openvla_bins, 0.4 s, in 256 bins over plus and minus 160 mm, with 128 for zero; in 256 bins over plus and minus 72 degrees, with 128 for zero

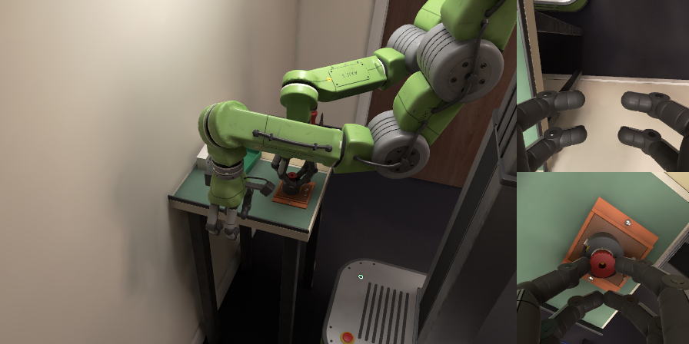R 91 19 1071, 1 77 64, 97 -17 18, 19, tips 19 -17 146, 18 18 147, -18 7 142, -18 -7 142. L -56 111 898, 0 77 64, -31 61 -73, 31, tips 18 23 131, 18 -23 131, -18 -22 130, -18 23 130. Base. Camera 761, 0 -77 -64

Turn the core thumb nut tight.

117 126 131 129 198 187 8 128 124 130 128 133 131 128 134 130 128 122 130 128 128 128 128 128 128 61 128 128 128 128 128 128 128 128 128 128 128 128 128 128 128
